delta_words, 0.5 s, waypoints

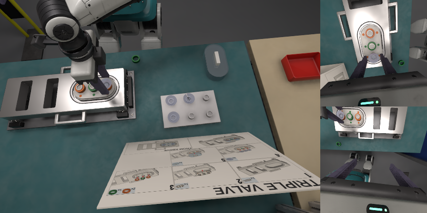R -400 357 461, 0 100 0, -100 0 2, 128. L -199 509 264, 0 100 0, -9 0 100, 50. Base. Camera 1476, -3 94 33, 100 4 0

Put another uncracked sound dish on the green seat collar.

L right 35 up 23 near 6 tipaway 0 B500500500
